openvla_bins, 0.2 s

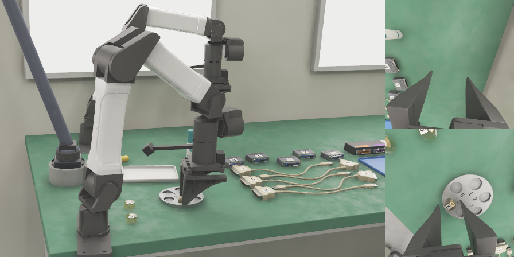R -22 164 1362, -5 95 30, -15 -30 94, 46. L 14 -77 1807, -4 95 30, -17 -30 94, 75. Camera 583, 5 -95 -29

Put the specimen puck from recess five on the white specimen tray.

128 128 128 127 128 128 47 128 128 128 128 128 128 255
